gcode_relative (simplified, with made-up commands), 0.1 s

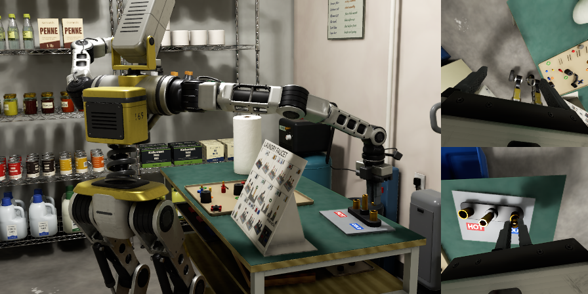R 275 -726 93, 6 -4 -100, -57 -82 0, 15. L 511 264 409, 0 0 -100, 2 -100 0, 110. Base. Camera -1358 -988 581, 88 43 -19, 44 -90 -2

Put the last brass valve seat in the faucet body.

T1 G91 G1 X-0.2 Y-0.4 Z-2.1 A0.0 B0.0 C0.0 S0.0
